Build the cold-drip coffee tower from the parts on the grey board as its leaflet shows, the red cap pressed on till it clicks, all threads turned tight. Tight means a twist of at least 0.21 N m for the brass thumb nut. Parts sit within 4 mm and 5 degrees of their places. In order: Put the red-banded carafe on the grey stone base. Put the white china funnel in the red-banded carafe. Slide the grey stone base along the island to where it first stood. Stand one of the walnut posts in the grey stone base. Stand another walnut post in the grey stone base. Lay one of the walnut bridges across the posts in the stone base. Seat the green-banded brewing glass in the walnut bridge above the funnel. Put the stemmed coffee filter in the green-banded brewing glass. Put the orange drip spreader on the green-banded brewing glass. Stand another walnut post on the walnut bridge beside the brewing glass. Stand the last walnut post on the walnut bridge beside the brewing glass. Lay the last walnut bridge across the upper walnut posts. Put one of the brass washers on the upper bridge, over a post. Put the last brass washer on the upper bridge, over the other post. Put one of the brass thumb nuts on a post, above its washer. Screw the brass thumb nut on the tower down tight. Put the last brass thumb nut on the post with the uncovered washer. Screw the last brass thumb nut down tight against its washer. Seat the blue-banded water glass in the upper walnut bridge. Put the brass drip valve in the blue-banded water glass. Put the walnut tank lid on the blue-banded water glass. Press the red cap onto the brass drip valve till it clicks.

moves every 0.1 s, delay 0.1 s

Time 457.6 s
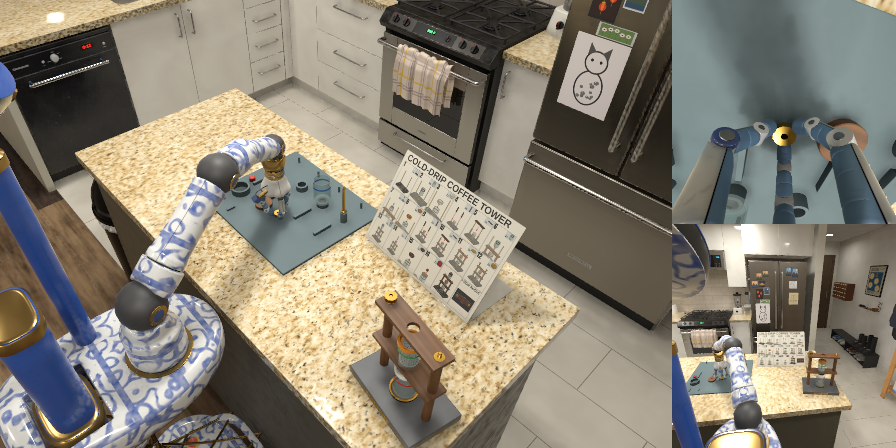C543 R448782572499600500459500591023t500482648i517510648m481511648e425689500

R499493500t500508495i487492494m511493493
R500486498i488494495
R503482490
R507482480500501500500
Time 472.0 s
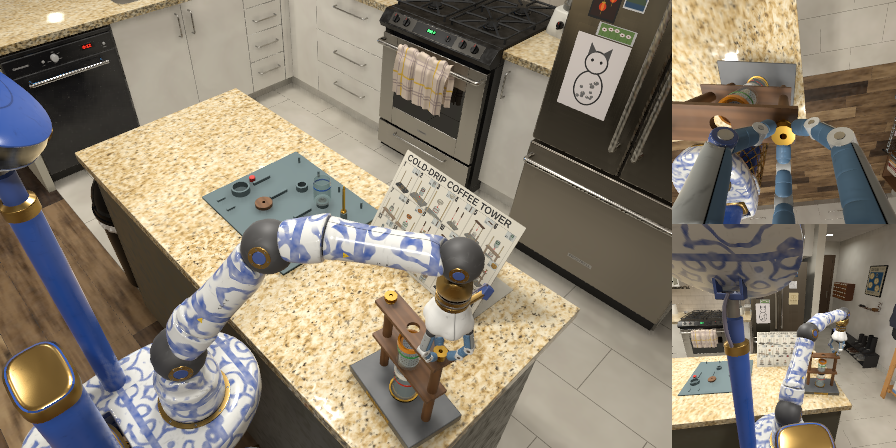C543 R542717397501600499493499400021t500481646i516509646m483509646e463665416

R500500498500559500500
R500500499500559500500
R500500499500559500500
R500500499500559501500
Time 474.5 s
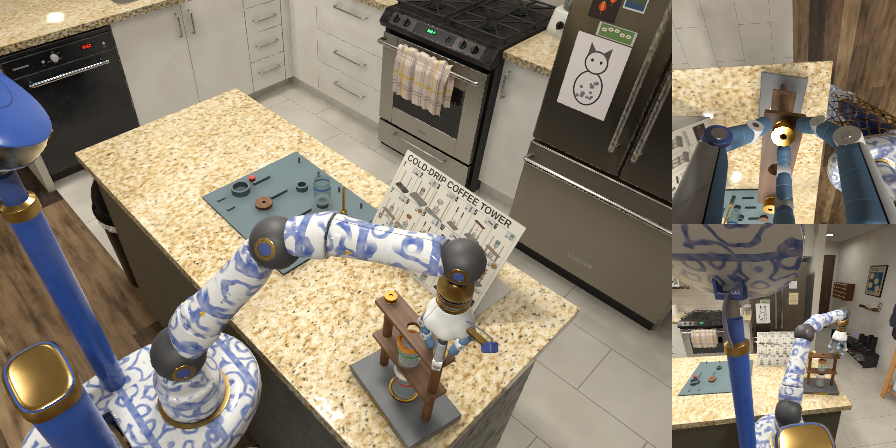C543 R542717397499600500403499477033t500475647i521512647m479512647e466668421

R500499500500443500500
R500499500501442500500
R500500500501442500500
R500500500501443499500
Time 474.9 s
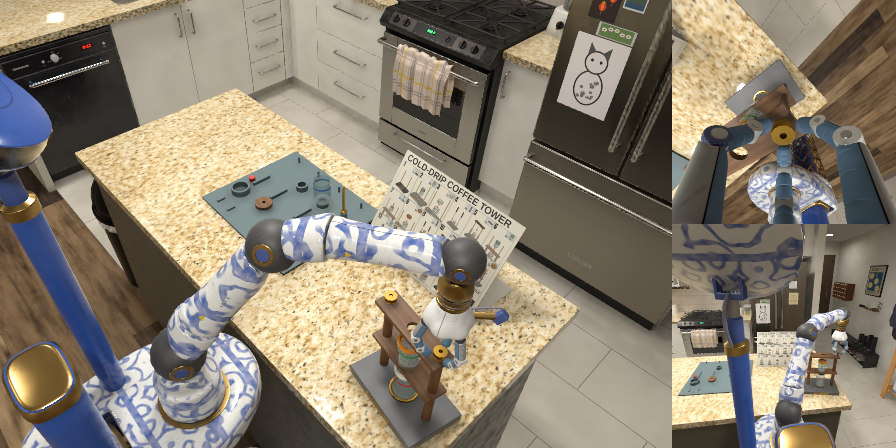C543 R542717397499600500451499413033t500475647i521512647m479512647e465666418

R500500501500443499500
R500499500500442500500
R500499500500442500500
R500500500501443500500
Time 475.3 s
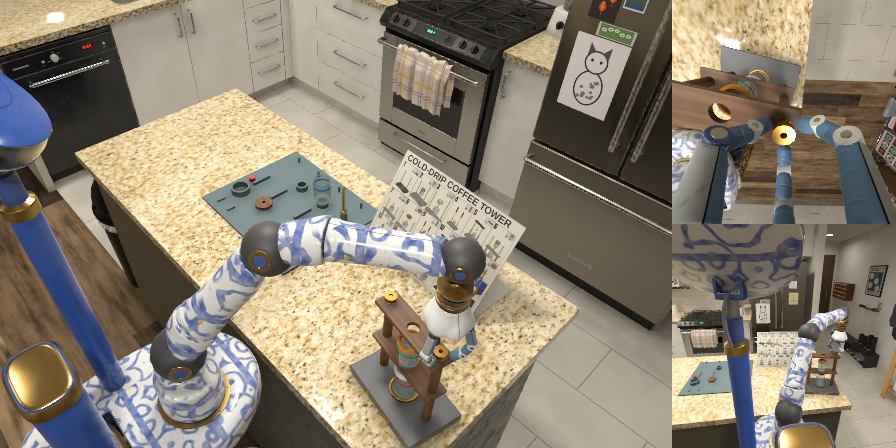C543 R542717397499600499532500405033t500475647i521512647m479512647e464665415

R499500500501443500500
R500500500500442500500
R500500500500442500500
R500500500500443500500
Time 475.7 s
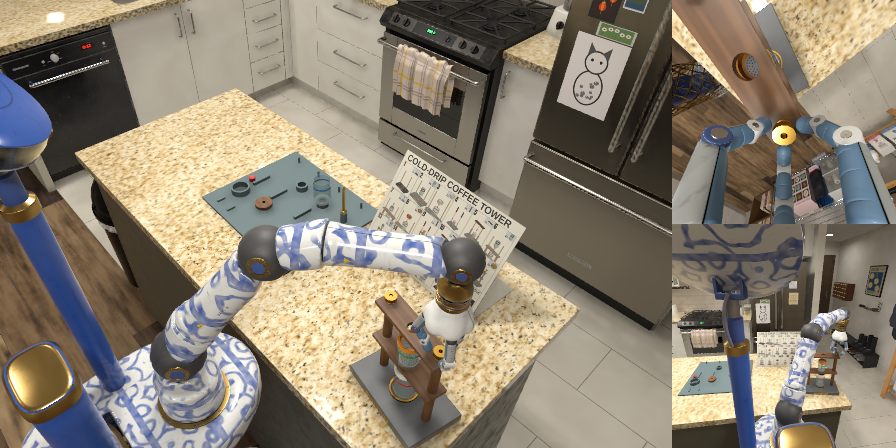C543 R542717397500600499592500461033t500475647i521512647m479512647e463664411

R500500500501443500500
R500500500501443500500
R500499500500442500500
R500499500500442500500
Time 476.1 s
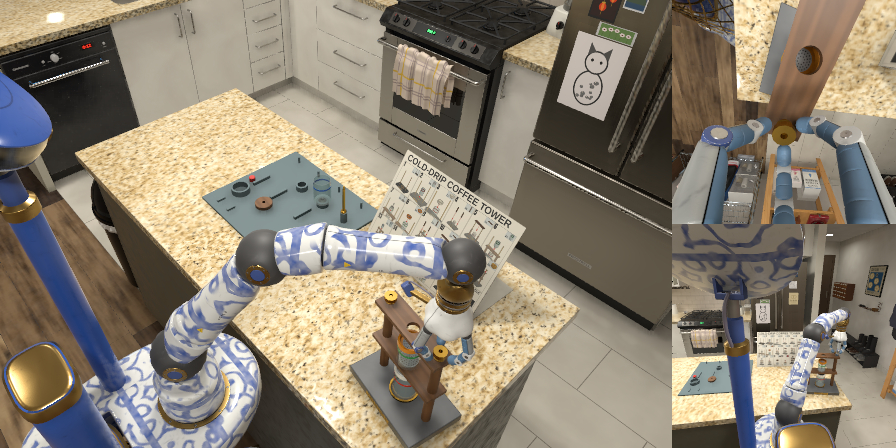C543 R542717397500600500591500541033t500475647i521512647m479512647e462663408

R500500500500442500500
R500500500500443500500
R499500501500443500500
R499500500500443500500
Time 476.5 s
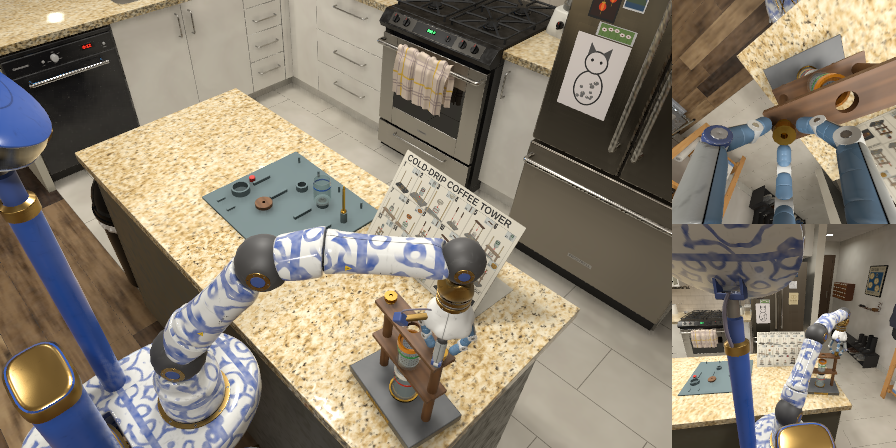C543 R542717397499600500530501595033t500475647i521512647m479512647e462663405

R500500500501442500500
R500500500501442500500
R500500500500443499500t500504500i497498500m503498500
R500499501500443499500t500506500i496497500m505497500
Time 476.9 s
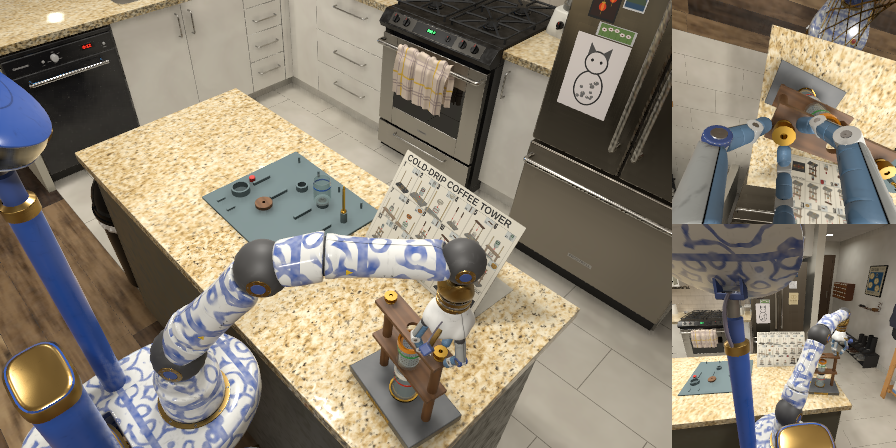C543 R542717397499600500449500586033t500475647i521512647m479512647e462663402

R500499500500446500500i495497500
R500500500500465500500i495497500m505497500
R500500501500491500500t500500499i495498500m501499500
R499500500500521500500t500504498i496498498m505498498
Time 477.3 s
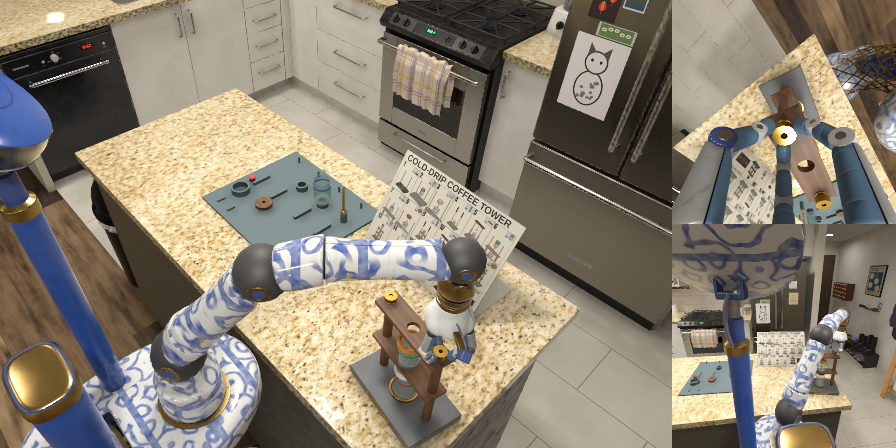C543 R542717397500600499409500541024t500480647i517510647m482509647e462663400

R500501500500545500500t500509496i491495495m510496495
R500500500500556500500t500512495i488494493m513493493
R500500500500558500500t500512495i487493493m513492493
R500500500500558500500t500513494i485493492m514491492
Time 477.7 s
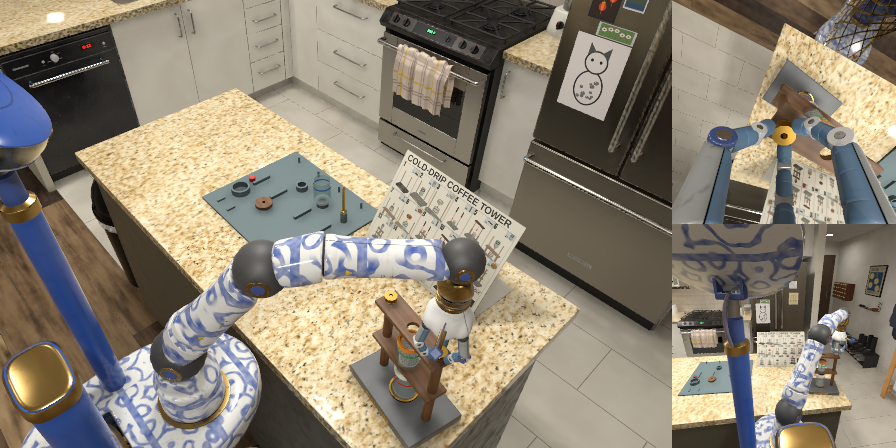C543 R542717397500600500451500587022t500481646i517508646m484510646e462663402

R499499500500558500500i484493492
R499499500500558501500
R500499500500558501500t500512495
R500500500499558500500
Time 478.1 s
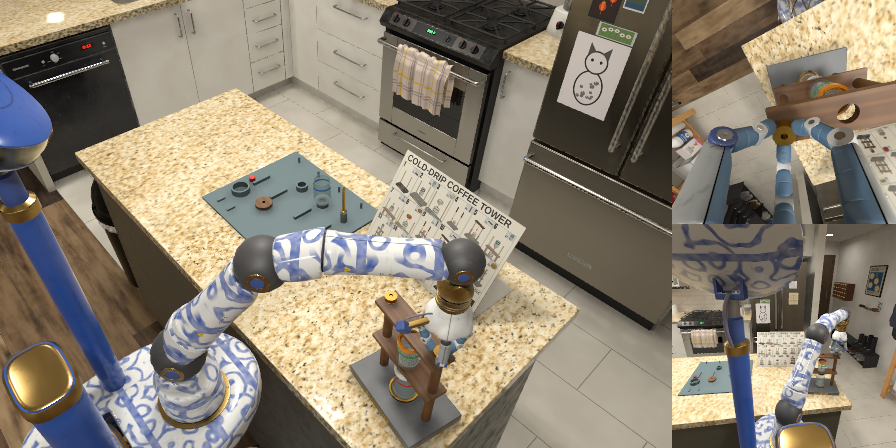C543 R542717397499600500532500595021t500481646i516509646m484509646e462663404

R500500500499558500500e501501511
R500499501500558500500
R500499500500558500500
R500500500500558500500
